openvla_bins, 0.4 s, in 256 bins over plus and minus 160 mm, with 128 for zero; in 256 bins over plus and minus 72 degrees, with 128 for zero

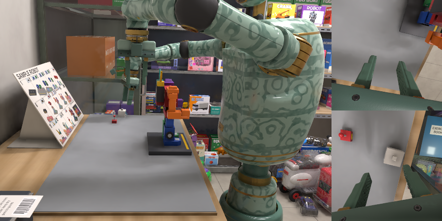R -188 -48 1429, -17 95 24, -45 -30 84, 58. L -92 -93 913, -4 97 25, 100 2 10, 38. Base. Camera 416, 5 -97 -25

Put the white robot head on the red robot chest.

123 131 131 140 68 115 133 128 128 128 128 128 128 87 128 128 128
